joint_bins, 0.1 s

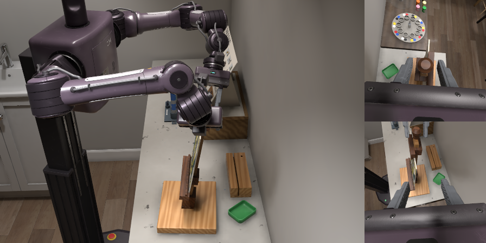R joints 129 56 -122 84 -67 59 34, 527 -236 508, -3 69 -73, 100 9 3, 60. L joints 89 32 -74 97 -68 18 -94, 494 -50 453, -1 -66 -75, -96 -19 18, 46. Torso joints 914. Base. Camera 742 -1183 1161, -24 80 -55, 97 26 -4

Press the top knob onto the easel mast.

128 128 128 128 128 128 128 139 129 129 129 128 127 129 128 108 128 128 128 128
